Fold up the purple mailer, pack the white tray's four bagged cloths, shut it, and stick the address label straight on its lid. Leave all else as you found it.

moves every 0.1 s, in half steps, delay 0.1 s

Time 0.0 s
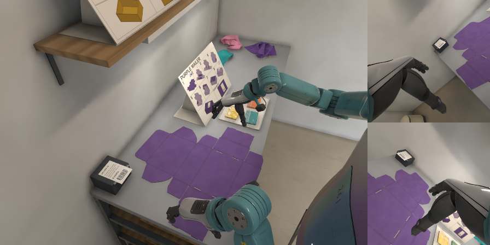C543 R541656426500600500409500542096t515488623i521606624m504606625e630634418 L504652324500600500591500458096t515512623i521394624m504394625e544657268

hold
B500496499
B499487497
B497474494
B496461491
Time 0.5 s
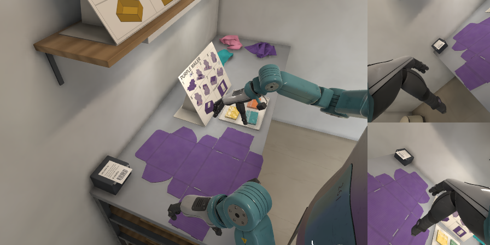C543 R544655431500600500410500543096t515488623i521606624m504606625e634634423 L507652329500600500590500457096t515512623i521394624m504394625e547657273

B495451489
B495445487
B494441486
B494440486
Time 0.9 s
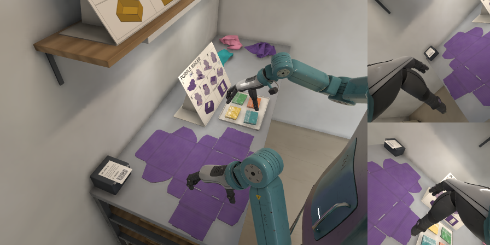C543 R562656454500600500412500547096t515488623i521606624m504606625e652634442 L521652354500600500588500453096t515512623i521394624m504394625e558657296

B494442486
B495447487
B496455489
B497465492
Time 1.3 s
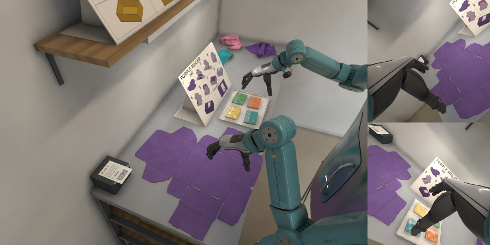C543 R581656477500600500414500550096t515488623i521606624m504606625e670634461 L536652379500600500586500450096t515512623i521394624m504394625e571657319

B497477495
B499489498
hold
hold
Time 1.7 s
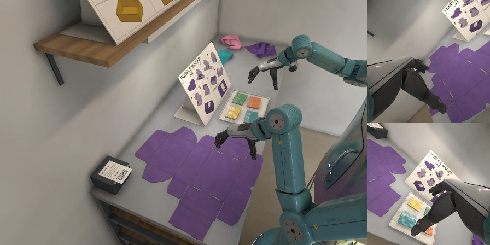C543 R587656483500600500414500551096t515488623i521606624m504606625e675634466 L540652385500600500586500449096t515512623i521394624m504394625e574657325

hold
hold
hold
hold
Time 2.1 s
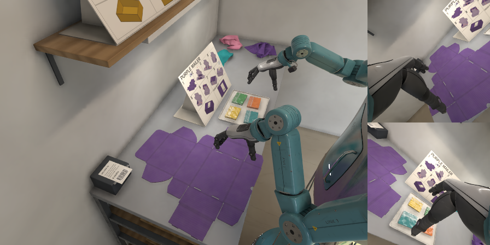C543 R586656482500600500414500551096t515488623i521606624m504606625e675634466 L540652384500600500586500449096t515512623i521394624m504394625e574657324

hold
hold
hold
R500506500 L500506500
R500518500e500514503 L500518500e499518502
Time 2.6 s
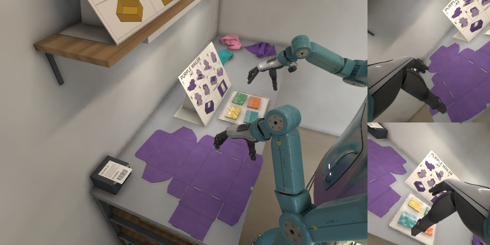C543 R586656482500600500414500551096t515488623i521606624m504606625e675634466 L540652384500600500586500449096t515512623i521394624m504394625e574657325

R500534500e501528506 L500532500e496534505
R500546500e502538507 L499544502e496546502
R499552502e505540504 L499552502e501548496
R500552500e503540502 L500552500e502548497
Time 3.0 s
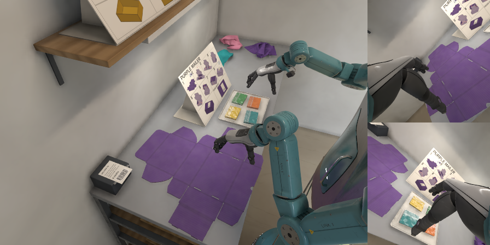C543 R586664482500600500414500551096t515488623i521606624m504606625e675641466 L540660385500600500586500449096t515512623i521394624m504394625e574666324

R500544500e501538506 L500544500e502546504
R500542500e501538506 L500542500e507546508
R500542500e501538506 L500542500e510546510
R500544500e501538506 L500544500e514546511
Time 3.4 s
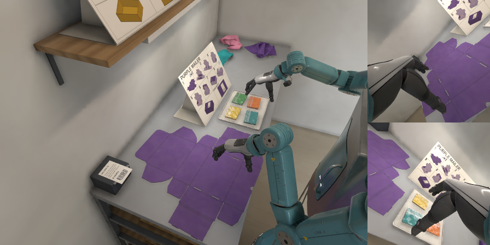C543 R586673482500600500414500551096t515488623i521606624m504606625e676648467 L540669384500600500586500449096t515512623i521394624m504394625e575674325

R500542500e501538506 L500542500e513546513
R500540500e501536506 L500540500e512546514
R500536500e501534508 L500536500e508544516
R500526500e499530512 L500528500e501540518
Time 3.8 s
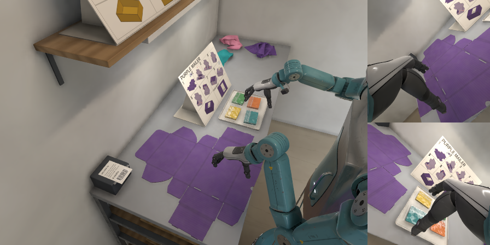C543 R586682482500600500414500551096t515488623i521606624m504606625e676656468 L540679385500600500586500449096t515512623i521394624m504394625e578684327

R500512500e501516508 L500512500e499524514
hold
R501498498
hold
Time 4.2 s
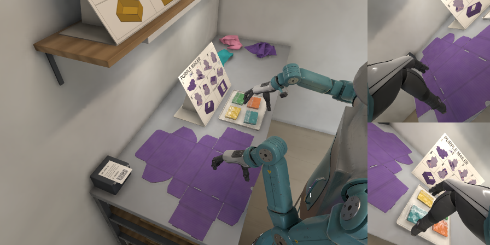C543 R586685482500600500414500551096t515488623i521606624m504606625e676660470 L540682385500600500586500449096t515512623i521394624m504394625e578689330

hold
L500502500
Lm500503500
Li498500500m500520498
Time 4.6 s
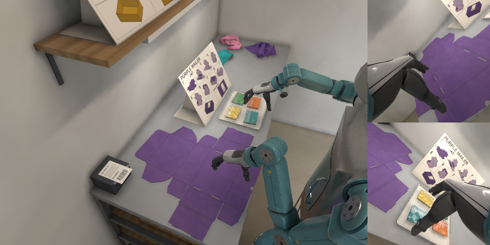C543 R586685482500600500414500551096t515488623i521606624m504606625e676660470 L540682384500600500586500449096t515512623i521394624m504394625e578689330

Li496500500m500547483
Li495500500m502556459
Lm502539454
Li498500500m502515467
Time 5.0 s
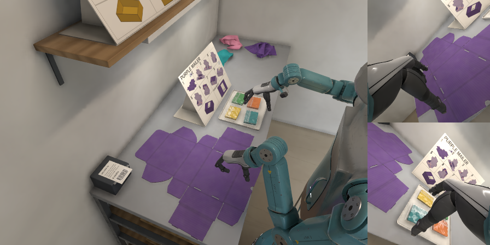C543 R586685482500600500414500551096t515488623i521606624m504606625e676660470 L540682384500600500586500449075t515512623i517395624m505449597e578689330

hold
hold
hold
Rm500497500
Ri498500500m500480498
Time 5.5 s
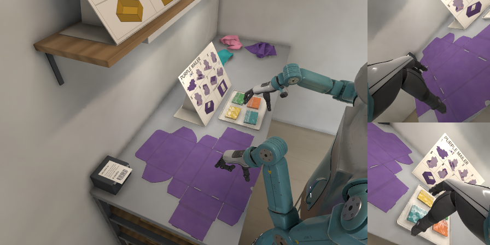C543 R586685482500600500414500551096t515488623i521606624m504606625e676660470 L540682384500600500586500449072t515512623i516395624m506456575e578689330

Ri496500500m500453483
Ri495500500m502444459
Rm502461454
Ri498500500m502485467
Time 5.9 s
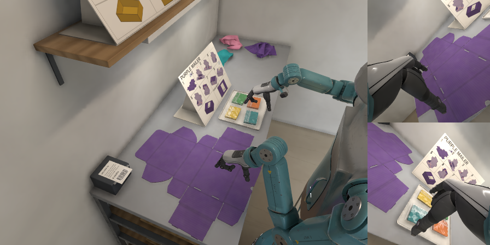C543 R586685482500600500414500551073t515488623i516605624m506546588e676660470 L540682384500600500586500449072t515512623i516394624m506456575e578689330

hold
hold
R494506498500492500500t500501500i499499500 L487506490502512501500t500499500i500501500e483504476
R485514493500484503500t500506501i499493501 L475514480502524501500t500494502i500506502e462506447
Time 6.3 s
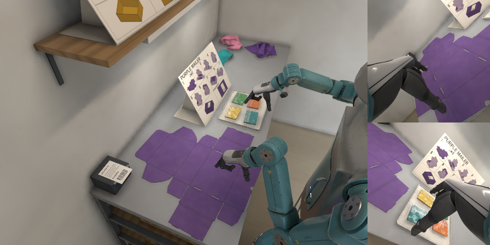C543 R586686482500600500414500550072t515488623i516605624m506544575e676660470 L540682384500600500585500448072t515512623i516395624m506456575e578689330

R476520489502476504500t500511501i500489501 L458522469503538500500t500489501i500511501e446502417
R471526485501470506500t500514500i500486498 L446526462504548501500t500486500i499515498e435494392
R468528482501466506500t500513496i500487492 L442530457504552501500t500489498i500512496e439486383
R467530484499464504500t500512489i500487484 L443530455504554501500t500491493i500510489
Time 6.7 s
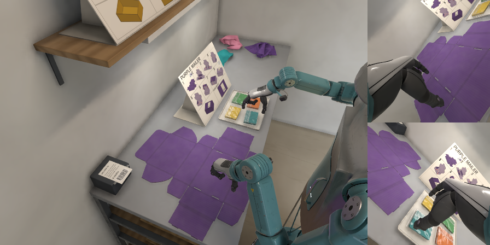C543 R580690479497600500406497533051t515501624i515590624m506544575e675661470 L530687377499600502566502425051t515499624i515410624m506456575e567689313

R467528484501466506500t500512483i501490485 L444528458504554501500t500489487i501511485
R467530484501466506500t500507489i500497492 L444528458504554501500t500489485i500506491
R467530484501466506500t500505492i500498497 L442530457504554501500t500495491i500503493
R467530484501466506500t499503499i500498500m500500499 L442530457504552501500i499499500
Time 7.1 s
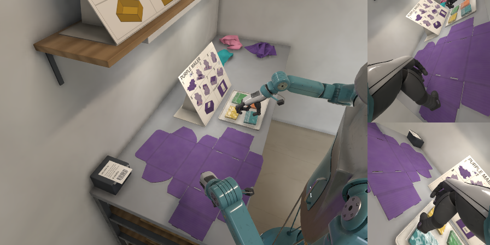C543 R572698476493600499400493504032t516515609i516579608m506544575e670663470 L515694367500600505526505404031t516485609i516421610m506456575e556683292

R470536484501466506500t500501498i500499499 L444528458506552499500t500497500i500503499m500500499
R473542486499468504500t500502500i500498499 L444530458504554501500t500498498i500501498
R479544488500474503500t500500499i500500499 L441536459504554501500t500497499i500503499e458470502
R486544492502482501500m500500501 L446542462504552501500t500494499i501505499m500500497
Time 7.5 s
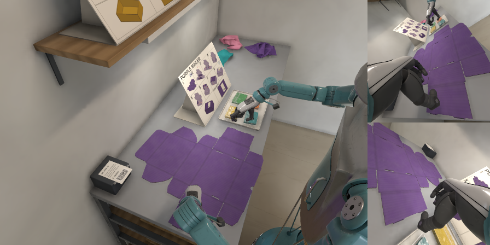C543 R566705473490600497402490483029t516517607i516577607m506544574e665665469 L504700359502600508492508401029t516483608i516423608m506456574e550678287

R494544495502490501500i500501500 L463552473503540502500t500501499i500499499m500500501
R497542498 L480562484502524501500t500502499i500498499
R500540497500496500500 L493566492502514501500m500500502
R501538498 L500560497
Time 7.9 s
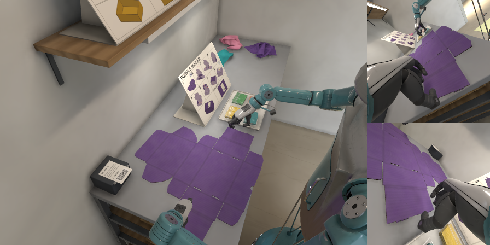C543 R565714472490599498403490476029t516517607i516577607m506544575e662668467 L497712354504599510468511406028t516483607i516423607m506456574e543674291

R502524501 L500536500499502502500
L500512500
R500500500
hold
hold
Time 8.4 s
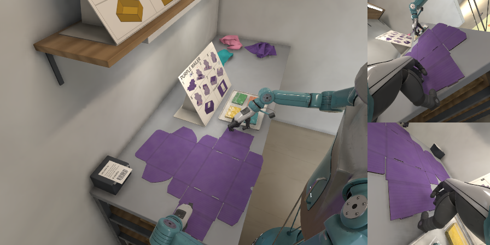C543 R565718472490599498404490475029t516517607i516577607m506544575e662670466 L497718354504599510466511407029t516484607i516423607m506456574e544675292

hold
R500502500 L500502500
R500508500500504500500 L500508500
R500512500499508502500 L500512500
R500510500499508502500 L501512498
R500510500 L501512498
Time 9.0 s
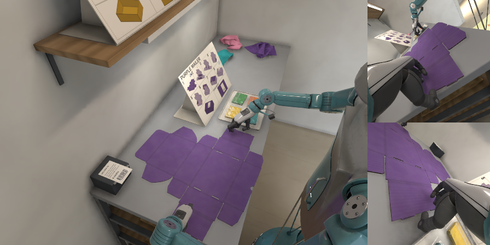C543 R565720472490599497403489478029t516517607i516577607m506544575e662671465 L497720354504599510466510407029t516484607i516423607m506456574e544675293

R500512500 L500512500
R500512500 L500512500
R500512500 L500510500
R500500500 L500500500
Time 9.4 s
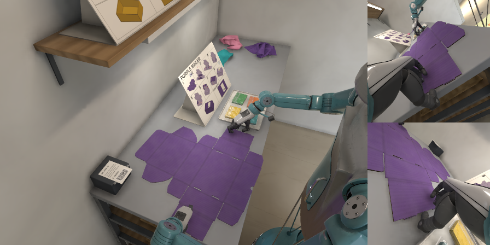C543 R565722472489599498403489479029t516517607i516577607m506544575e662671464 L497722354504599510466511407029t516484607i516423607m506456574e544675293

Rt501500500
Rt501499500
hold
hold
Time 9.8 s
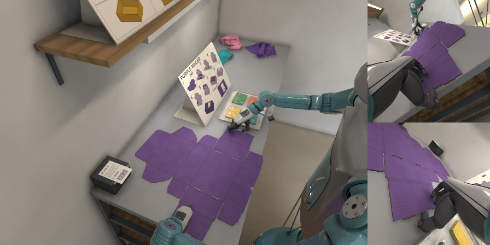C543 R565722472490599498403489479029t516517607i516577607m506544575e662671464 L497722354504599510466510407029t516484607i516423607m506456574e544675293

hold
R497502495501502498500 L502502504
R495504491 L503502510
R493504489 L503502510
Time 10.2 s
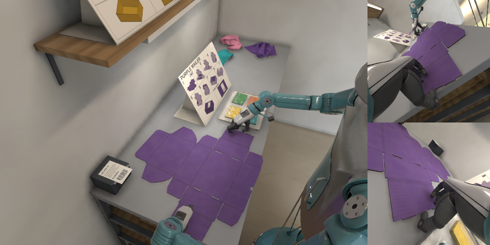C543 R565722471490600498402490480030t516516607i516577607m506544575e662671464 L497722354504599510466510407029t516484607i516423607m506456574e544675293

R493502489 L504502511
R493498489499496502500t502501500 L504498511
R492492491499490502500 L501492511t501498499
R490486490498480503500t504502499 L499486514503500500500t501496499
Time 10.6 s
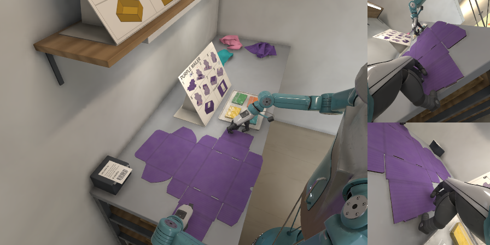C543 R564721470490600498403490478031t513515608i516577607m506544575e661672464 L498721355503600509466510407032t516486608i516423607m506456574e544675293

R487480487498470503500t505502499 L498480516504500498500t501496498
R486476486496464505500t506503498 L495474519507500498500t501495498
R483470486495464506500 L495470522507500498500t501494497
R486464479494466508500t507504498 L503466522511500496500t500494497
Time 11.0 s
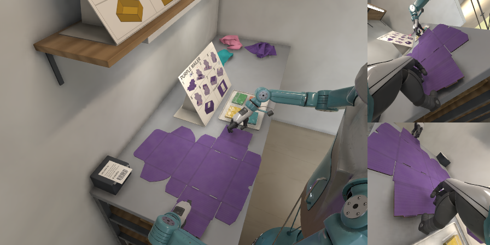C543 R562716470488599495412487454032t514514608i516577607m506544575e656669467 L496716357504599512466513407032t516486608i516423607m506456574e542674295

R489460471491466511500t506504497 L510460523514500496500
R487460464489466511500t506505497 L515460530515500494500t500494496
R484466459489466511500 L520466536515500494500
R483474454490468510500 L523472541512500494500t499495497
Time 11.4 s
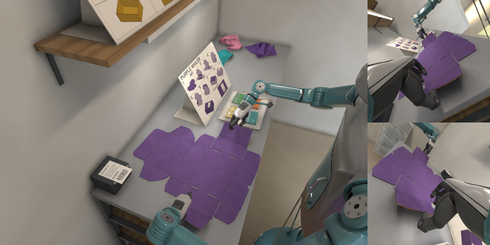C543 R560706465483598486428478435028t517518606i516577607m506544575e650667469 L498706361507597521466522409027t517482606i516423607m506456574e542674295

R482482452491472505500 L524482544509500495500t499497498
R479488453493484502500 L524488547508500496500t499500499
R481496460497494500500t502498500 L520494539t499502500
R498500499501500498500t500497500 L500504503498500499500t499504501
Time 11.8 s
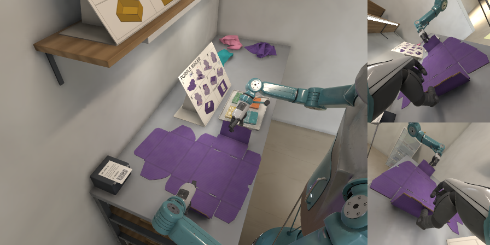C543 R556703456483596480437474427026t520520605i516577607m506544575e646667468 L502702369509596525467527410024t516478604i516423607m506456574e543675297

R518512535505500497500t499497500 L482518468494500501500t499505501
R527528549507500495500t498497500 L473534453493500502500t500505501
R525536545507500495500t497498500 L475540455492500504500t500504501
R520520533t497498500 L479520465
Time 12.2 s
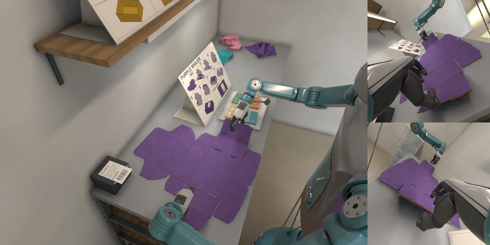C543 R560706463486598483437478426029t519517606i516577607m506544575e646667469 L498707363508597521466523409028t515482606i516423607m506456574e543674296

R513496523t498499500 L486494479497500500500t501501500
R502474514 L491472493
R485462506501502498500 L489462507497498500500
R449470503502508497500 L475470539496492502500
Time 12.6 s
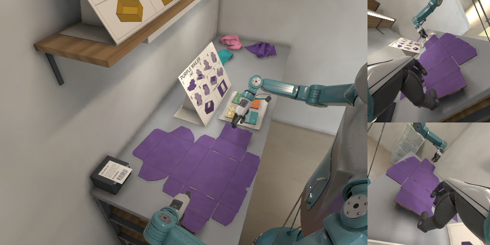C543 R561703467487598485436480426029t516517607i516577607m506544575e646664471 L495703360507598519467520408029t516484607i516423607m506456574e540672294

R413486503504512495500 L460486570493488502500
R396498502507514495500 L453498588492486501500
R398504501508514493500 L455506589493486502500
R406522490507514495500 L469524585492486504500
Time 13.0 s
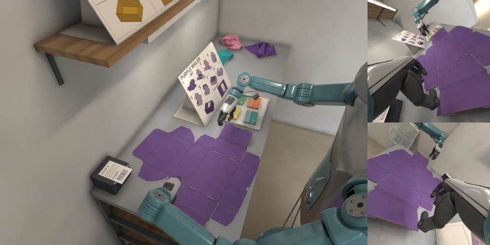C543 R544702468489599488429484431029t516517607i516577607m506544575e633662469 L487702374505599515474516405029t516484607i516423607m506456574e535668305

R415544479507512495500 L482546578492486504500
R437562476505510497500 L493560561
R462568480504506498500 L499566537499496502500
R484560488 L504556518
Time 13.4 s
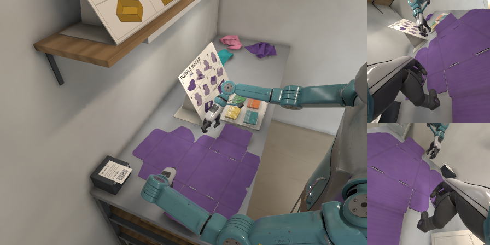C543 R528712465493599492424489436029t516517607i516577607m506544575e615660462 L484712389503599511481511402029t516484607i516423607m506456574e533664320

R493542492 L504540508499498502500
R498522496 L502522504
R498508499
R502502501
